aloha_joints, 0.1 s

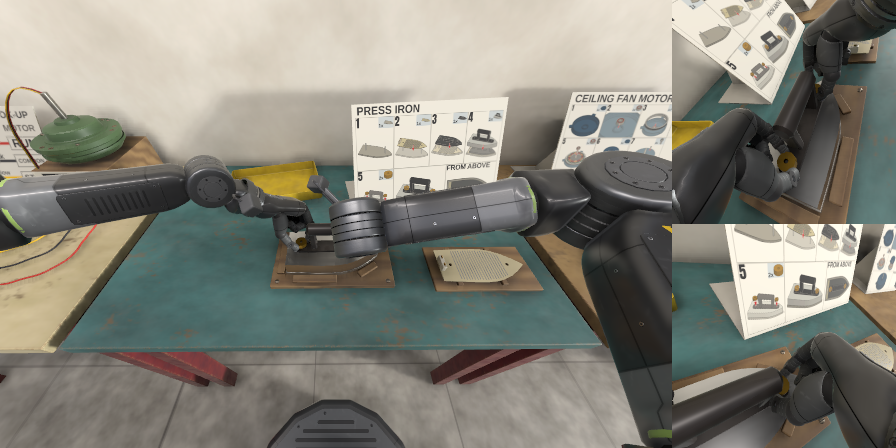R joints 105 22 -98 118 -123 103 -34, 488 -55 72, 22 20 -96, 68 -74 0, 10, tips 15 29 124, 15 66 125, 7 44 74, -10 40 66, -21 39 59. L joints 111 47 -107 107 105 -40 12, 487 81 72, -21 -20 -96, -68 73 0, 8, tips 16 -30 124, 15 -64 124, 6 -44 70, -10 -40 62, -21 -40 56. Torso joints 177. Base. Head 0 37. Camera 167 2 477, 68 0 -73, 0 -100 0
[1.943, 0.818, -1.867, 1.870, 1.827, -0.696, 0.211, 0.09, 0.016, -0.030, 0.124, 0.015, -0.064, 0.124, 0.006, -0.044, 0.070, -0.010, -0.040, 0.062, -0.021, -0.040, 0.056, 1.840, 0.388, -1.709, 2.056, -2.145, 1.802, -0.585, 0.11, 0.015, 0.029, 0.124, 0.015, 0.066, 0.125, 0.007, 0.044, 0.074, -0.010, 0.040, 0.066, -0.021, 0.039, 0.059, 0.177, 0.000, 0.000, 0.000, 0.000, 0.649]

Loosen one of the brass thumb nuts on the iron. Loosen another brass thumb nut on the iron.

[1.944, 0.813, -1.882, 1.863, 1.836, -0.687, 0.198, 0.00, 0.016, -0.043, 0.120, 0.017, -0.054, 0.121, 0.006, -0.044, 0.067, -0.010, -0.040, 0.060, -0.021, -0.040, 0.054, 1.842, 0.382, -1.725, 2.048, -2.140, 1.792, -0.582, 0.00, 0.017, 0.043, 0.120, 0.017, 0.053, 0.121, 0.007, 0.044, 0.071, -0.010, 0.040, 0.063, -0.021, 0.039, 0.056, 0.179, 0.000, 0.000, 0.000, 0.000, 0.649]
